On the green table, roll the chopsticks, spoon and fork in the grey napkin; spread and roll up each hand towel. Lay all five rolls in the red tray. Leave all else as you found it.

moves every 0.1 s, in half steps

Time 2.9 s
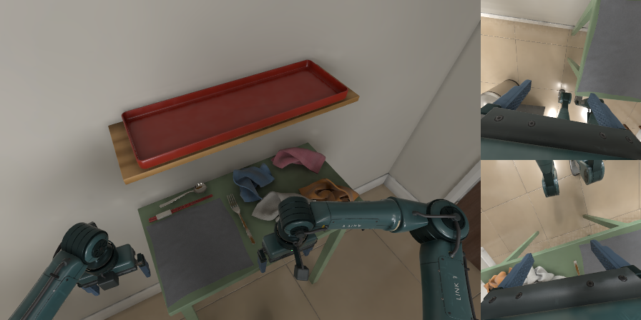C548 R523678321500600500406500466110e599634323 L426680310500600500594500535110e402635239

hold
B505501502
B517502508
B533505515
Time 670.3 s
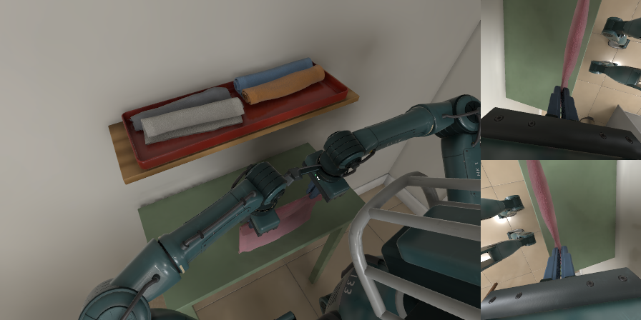C548 R543657358491598519457479588004e619606374 L504657337491598518543521412004e455607274

hold
hold
hold
hold
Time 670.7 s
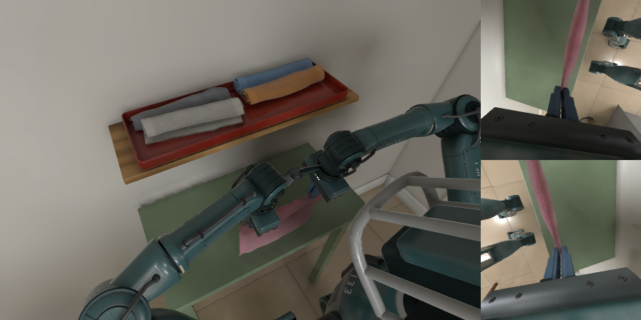C548 R543657358491598519457479588004e619606374 L504657337491598518543521412004e455607274

hold
hold
hold
hold
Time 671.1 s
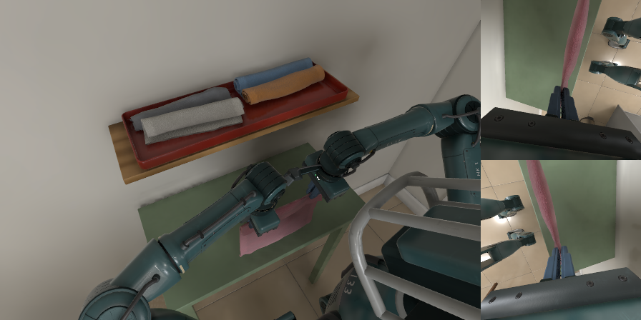C548 R543657358491598519457479588004e619606374 L504657337491598518543521412004e455607274

hold
hold
hold
hold
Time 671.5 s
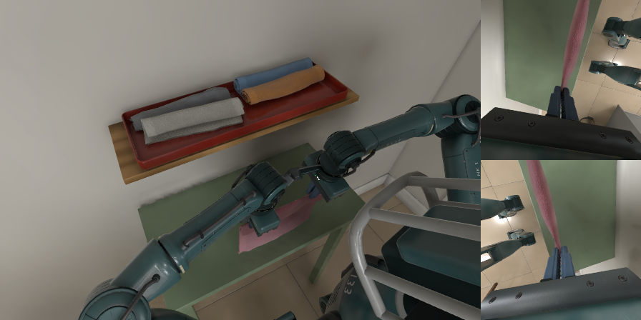C548 R543657358491598519457479588004e619606374 L504657337491598518543521412004e455607274

hold
hold
hold
hold
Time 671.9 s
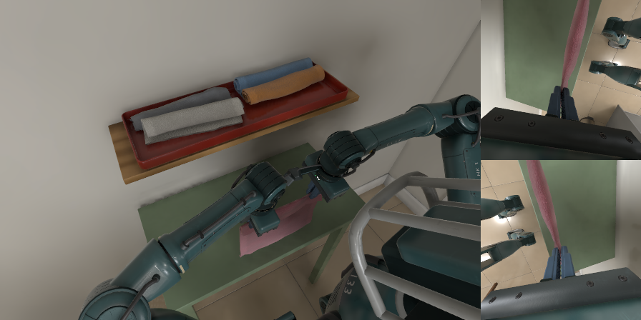C548 R543657358491598519457479588004e619606374 L504657337491598518543521412004e455607274

hold
hold
hold
hold
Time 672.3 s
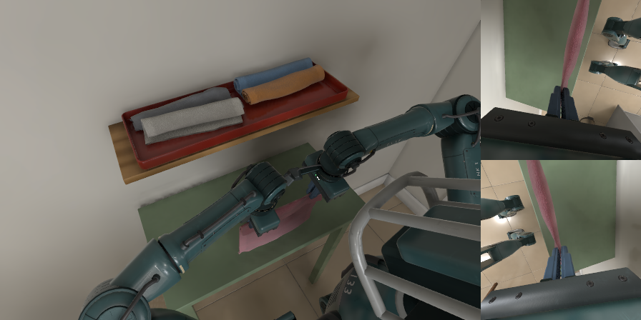C548 R543657358491598519457479588004e619606374 L504657337491598518543521412004e455607274

hold
hold
hold
hold
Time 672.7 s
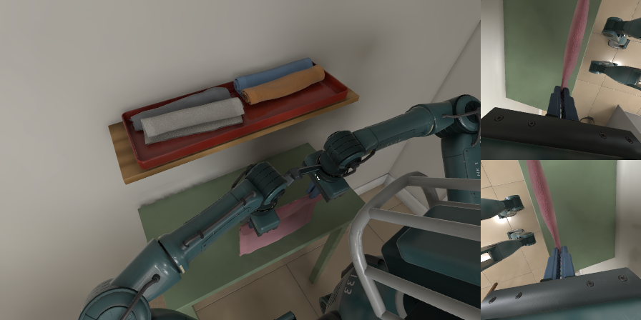C548 R543657358491598519457479588004e619606374 L504657337491598518543521412004e455607274

hold
hold
hold
hold
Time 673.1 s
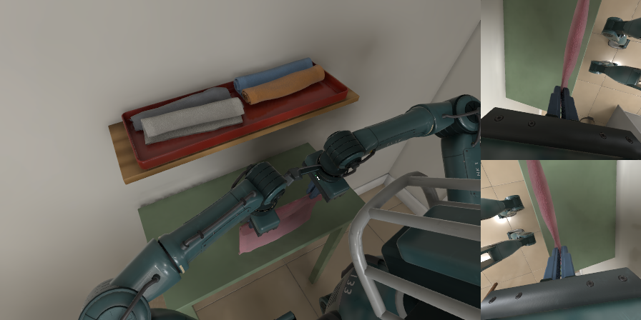C548 R543657358491598519457479588004e619606374 L504657337491598518543521412004e455607274

R499502502 L499502502
R496514509502500501500 L496514509503500499500
R491528520503500502500 L490528522506500502500
R481538542508500503500 L478538543509500504500
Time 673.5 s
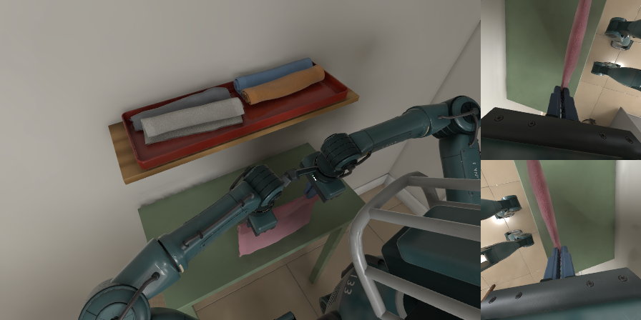C548 R542660360490598520457478588004e619608375 L503660339491597520543522412004e455609275

R470540562511500505500 L468542561511500505500
R469544559513500506500 L469546559511500505500e499514523
R477548547511500505500 L477548547510500507500
R481548538510500507500 L482546541510500507500
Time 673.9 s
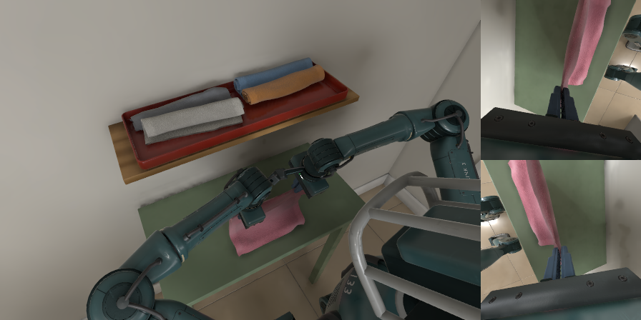C548 R536671372487595528458469585004e616613378 L497671352486595527541531414004e454612281

R480548540508500506500 L480548540509500504500
R480548540502500501500 L480548540503500499500
R480546540495500497500e483524510 L481546538497500498500
R482544541492500497500 L480546540492500497500
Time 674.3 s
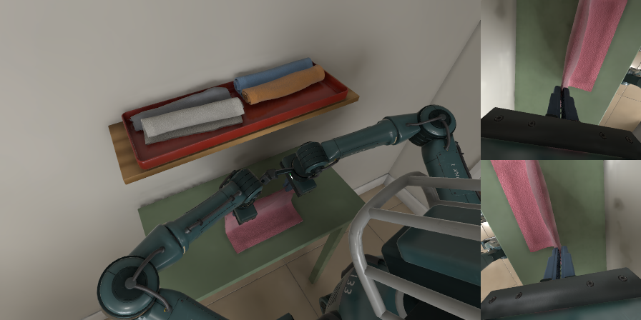C548 R532682381487595528458470586004e613618381 L493682361487595527542530414004e453617286

R482544541492500497500 L480544540492500497500
R480546540492500497500 L480544540493500495500
R480544540493500495500 L478544539493500495500
R481540542492500494500 L478540543491500496500e513520538
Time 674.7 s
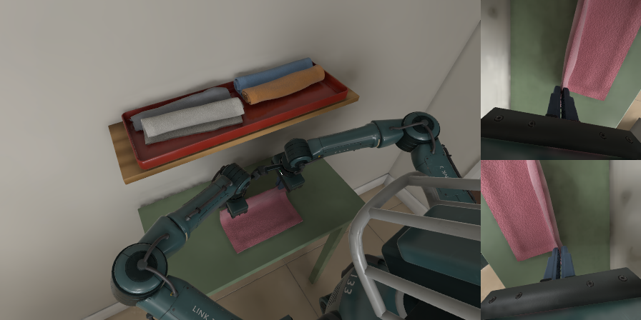C548 R528691390490597522457476587004e609625383 L488691369490597521543524413004e454623294

R478534546489500495500 L477536545489500495500e518518541
R476532549486500495500 L477532547489500495500
R477532545491500496500 L477532545491500496500
R483534535504500501500 L482534534503500502500
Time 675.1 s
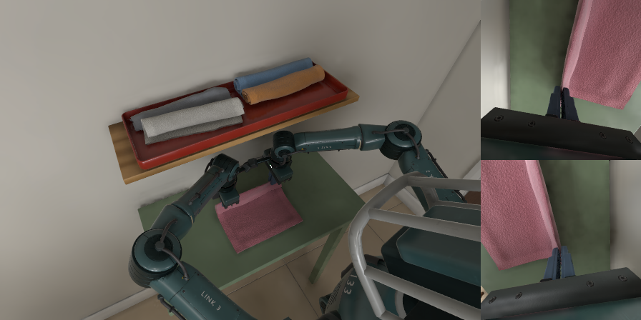C548 R523699400493599515457484589004e602633383 L484698379493599514543516411004e458628303

R490532522516500509500 L488532521516500509500
R496520509514500507500 L496520509514500507500
hold
R500500500 L500500500
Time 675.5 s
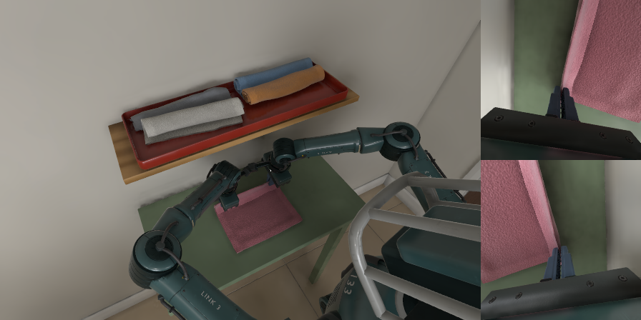C548 R522702402490597522458476587004e602635384 L483702381489597522542524413004e458630303

hold
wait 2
R501494498511500505500 L501494498511500505500
R501490496519500511500 L502488497522500510500
R503486495525500513500 L503486492525500513500
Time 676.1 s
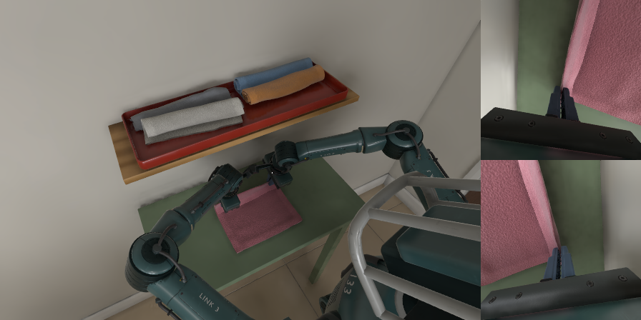C548 R522701401487595527458470586004e604633384 L483701381487595527542530414004e456628301

R502486497525500513500e515474496 L502488494525500513500e492482480
R502490494527500514500 L503490495525500513500
R505492493527500514500 L505492493527500514500
R505494493528500512500 L506494492527500514500
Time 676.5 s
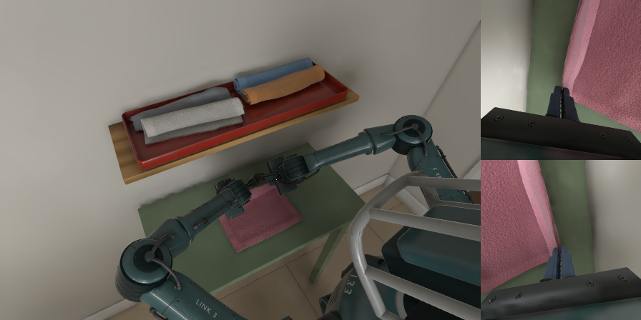C548 R523699400478587545462450578004e607628383 L484699380478587544538549422004e455626296

R503496492528500512500 L504496491527500514500
R502502494530500513500 L502502494529500515500
R501506498530500516500 L501508498530500516500
R500510500530500516500 L500508500533500515500
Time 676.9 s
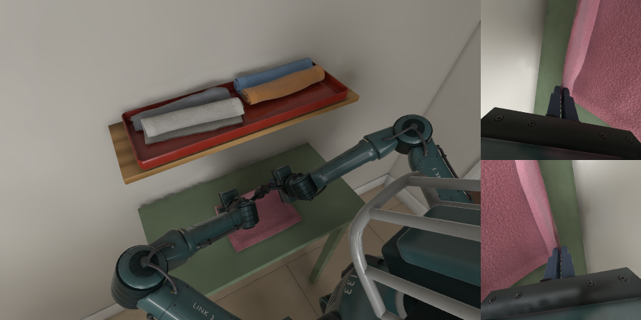C548 R523699399469571564469429563004e606628383 L484699378469571563531570436004e453629295

R501510498529500515500 L500508500531500514500e495528507
R501512496522500510500 L501512498522500510500
R499516497511500505500e486510500 L504516498
R501512498 L501512498503500502500
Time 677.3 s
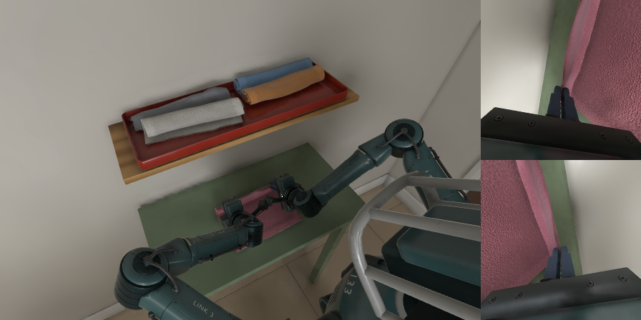C548 R523702398464558574475418552004e603632383 L485702378464558573526582448004e452634296

L500504500
hold
R500500500
R501500498 L501500498
R505502489 L505502489498500499500
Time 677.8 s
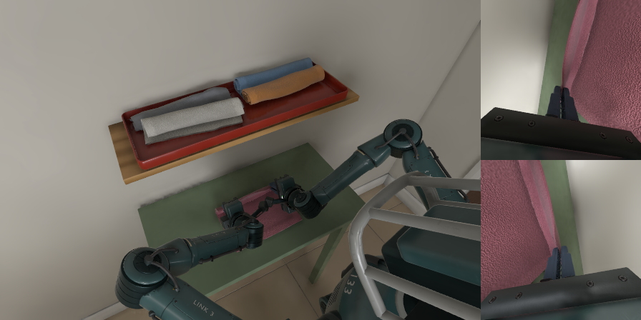C548 R524702398464558574475418552004e603632383 L485702378464557574525582449004e452634297

R509506480497500498500 L510506478497500498500
R513508475492500497500 L513508475492500497500
R513510475491500496500 L513510475489500495500
R509508484493500495500 L509506484
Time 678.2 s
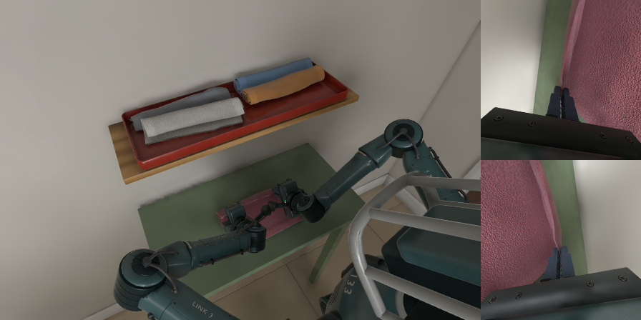C548 R526704393465561571473421555004e604632384 L487704372465562571527579445004e452634296

L502504494
hold
hold
hold
hold
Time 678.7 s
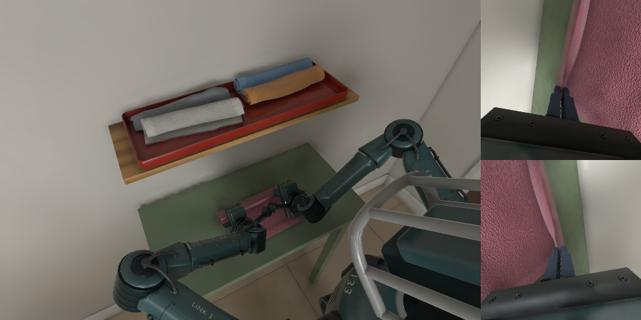C548 R526704392466563570472422556004e604632384 L487704372466563570528578444004e451634295

R505508489492500497500 L505508489492500497500
R509516480485500494500 L511514481486500493500
R511514481486500493500 L511512481486500493500
R507506486489500495500 L507506486489500495500
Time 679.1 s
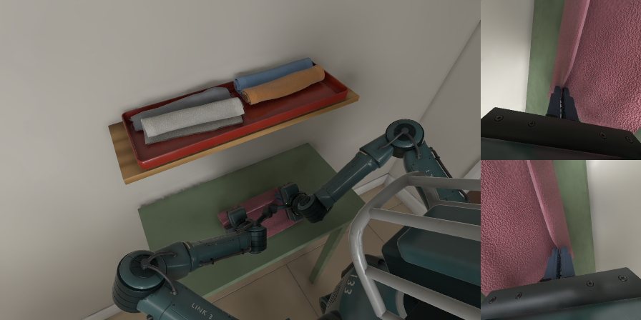C548 R528706390468568566470427561004e604632384 L489706369468568566530573439004e451634295

R505502489491500496500 L506502487491500496500
R505502489492500497500 L505502489492500494500
R503502492495500497500
L501500498
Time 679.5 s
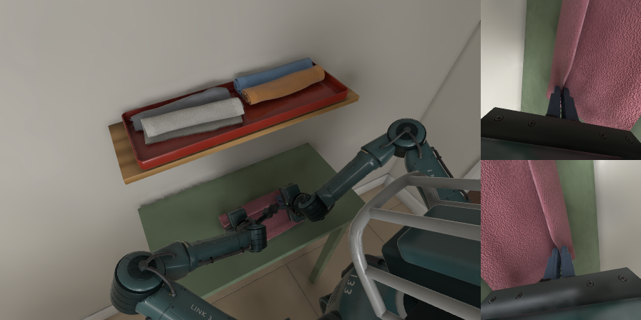C548 R529707387470573562468432566004e605632384 L490707367470573562532568435004e451633294

hold
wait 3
R502500501
hold
hold
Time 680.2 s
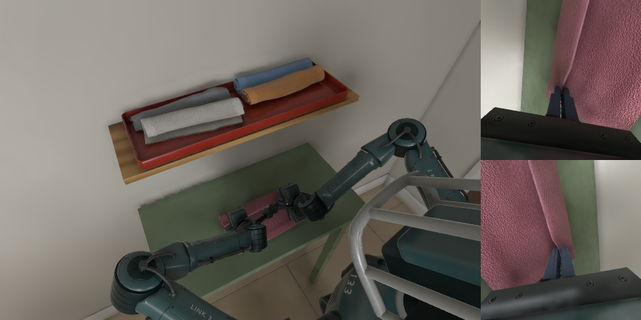C548 R529707387470573561468432566004e605631384 L490706367470573562532568435004e451633294

hold
R502498497500500500510 L502498497499500502510e503490502
R505494493500500500514 L503496492499500502514
R504492491 L505494489
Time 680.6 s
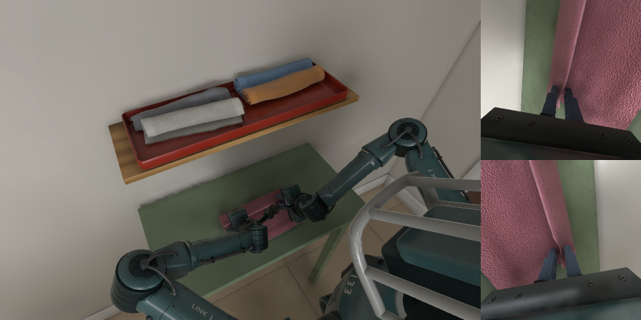C548 R530706386470573562468432566018e606631384 L490706365470573561532568434018e452632294

R505492489 L505494489
R505494489 L505494489
R506494487498500499508e499488497 L505492489498500499508
R508488481489500495500 L509486484490500493500
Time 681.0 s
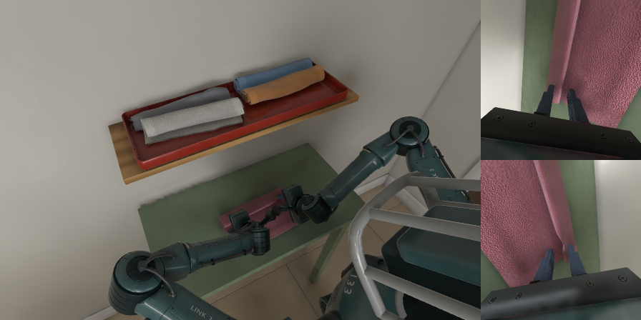C548 R531705384471574560467433567026e606630383 L492704363470574560532567433026e451631293

R510480478480500491500 L510480478481500489500
R513476475476500489500 L513476475475500487500
R513476475475500487506 L513476475475500487506
R513484475473500486500 L513484477473500486500
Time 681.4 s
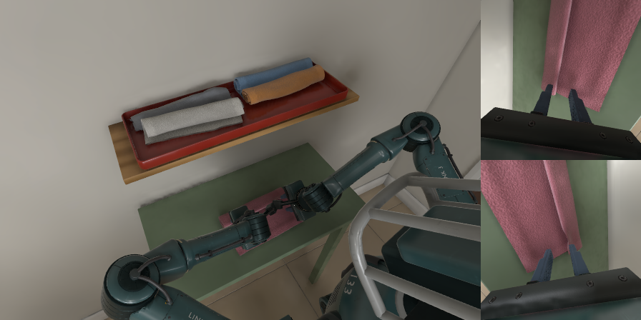C548 R534700378478586546462449577032e610625383 L494700357478586546538551423032e451625289

R513492475471500485500 L513492477471500485500
R513496475471500485500 L510496478471500485500
R513496475471500485500 L511496476471500485500e506490502
R513496475470500487500 L511496476470500487500
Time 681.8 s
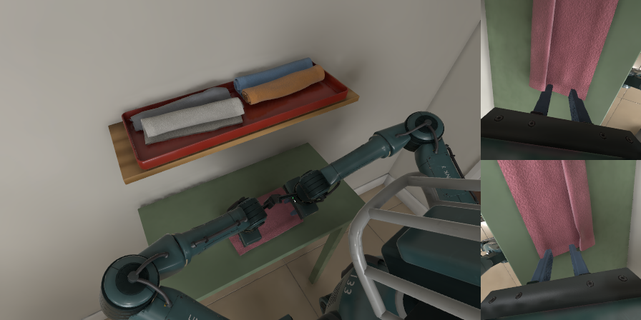C548 R536699373488596526458471586032e612625383 L497698352487596526542529414032e452623288

R513496475473500486500 L510496478472500488500
R509498484482500490500 L506498487482500490500
hold
hold
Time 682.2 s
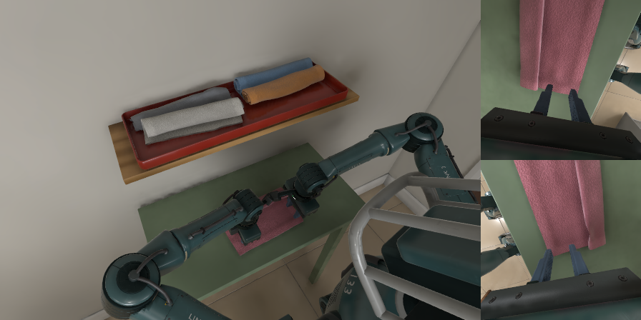C548 R538698370493599516457483588032e612627384 L498698350493598516543517411032e452623289

hold
R509540484487500494500 L519540479486500493500
R516572472475500487500 L535572463475500487500
R514560480480500491500 L527560475480500491500
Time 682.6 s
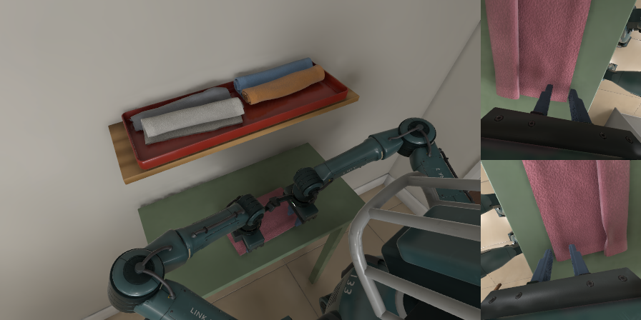C548 R540708366499600504456495590032e611632385 L502707346498600504544505410032e452626293

R506526492 L510526492e504504512
R501512498e497500501 L501510498e504498505
R500510500500500500494 L500510500500500500494
R498506503
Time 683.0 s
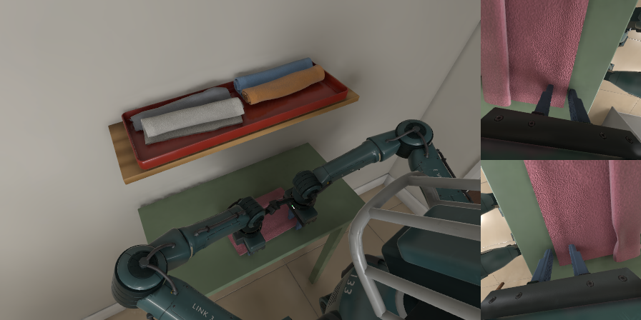C548 R540710366499600503456496590027e611634385 L503710345499600503544504410026e453628295

R498502503500500500488 L499502502500500500490
R498502503 L499504502
R499502504500500500493 L498504503500500500493
R499502504
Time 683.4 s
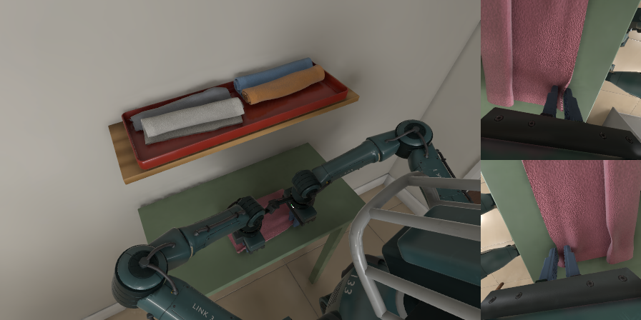C548 R540710367498600503456496590014e611634385 L503710346499600504544504410013e453628295

R499502504 L497504501
hold
hold
hold
R499502504498500499495 L497502505497500501496
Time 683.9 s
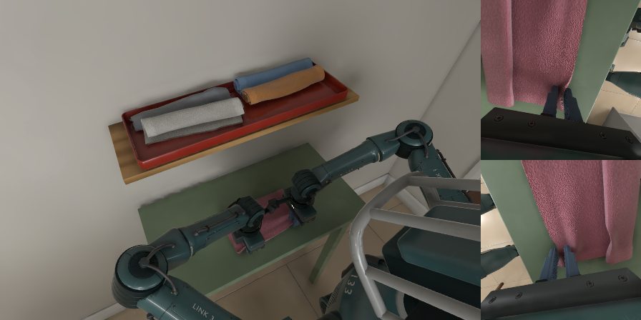C548 R540710367498600503456496590014e611634385 L503710346499600504544504410013e453628295

R498502506497500498500 L495502507496500499500
R499502504497500498497 L498504503497500498497
hold
L497502501500500500497
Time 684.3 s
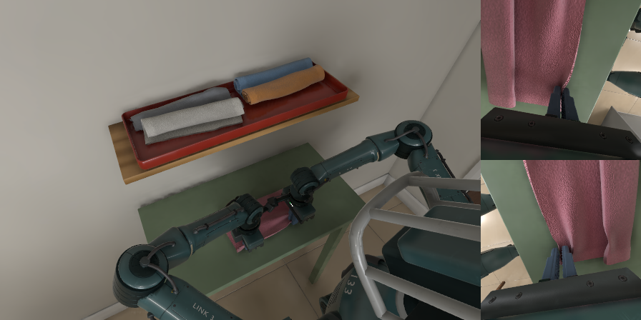C548 R539710367499600501456498590008e610635385 L502710347500600502544502410004e453628295

R501506503501502498497
hold
L498504499
R504506501500500500500
